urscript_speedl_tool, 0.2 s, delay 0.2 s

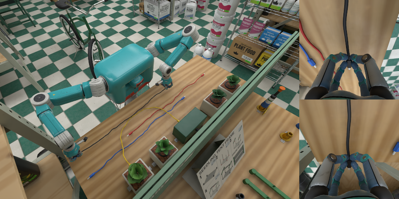R -481 916 260, -12 99 -10, -4 -11 -99, 12, tips 0 -10 122, 11 0 122, 0 15 122, -14 0 122. L 114 917 806, 13 99 8, -97 11 20, 13, tips 0 12 123, 12 0 123, 0 -15 123, -15 0 123. Base. Camera 1791, -3 80 59, 100 3 0

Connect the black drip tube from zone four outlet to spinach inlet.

speedl(in_tool([0.002, 0.001, 0.000, 0.00, 0.00, 0.00]), a=5) # right
rq_move(255) # right
set_thumb([0.000, 0.000, 0.000]) # right
set_index([0.000, 0.000, 0.000]) # right
set_middle([0.000, 0.000, 0.000]) # right
set_ring([0.000, 0.000, 0.000]) # right
speedl(in_tool([0.000, 0.000, 0.000, 0.00, 0.00, 0.00]), a=5) # left
rq_move(255) # left
set_thumb([0.000, -0.006, -0.001]) # left
set_index([-0.012, 0.000, -0.009]) # left
set_middle([0.000, 0.013, -0.008]) # left
set_ring([0.011, 0.000, -0.008]) # left
set_base([0.000, 0.000, 0.00])
